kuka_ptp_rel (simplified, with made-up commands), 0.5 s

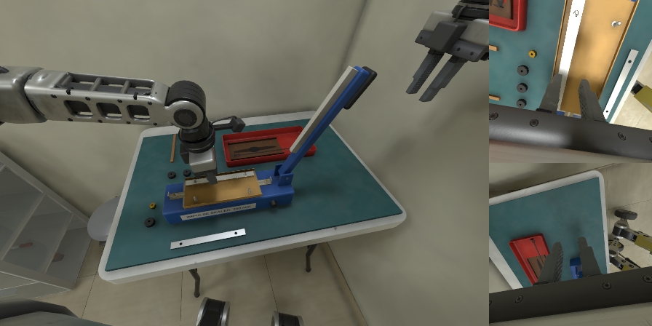R joints 120 38 -112 67 -68 96 -84, 532 -284 324, 0 0 -100, -94 -34 0, 24. L joints 93 45 -102 118 82 -76 4, 403 142 132, 12 -4 -99, -94 -34 -10, 26. Torso joints 363. Base. Head 9 47. Camera 119 13 496, 67 11 -73, 16 -99 0

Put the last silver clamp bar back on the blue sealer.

R: PTP_REL {A1 -0.10, A2 0.04, A3 -0.03, A4 0.10, A5 -0.04, A6 -0.14, A7 0.04}
L: PTP_REL {A1 -3.92, A2 2.87, A3 -4.49, A4 16.87, A5 -5.94, A6 2.00, A7 14.00}
SET_torso({t1 1.2})
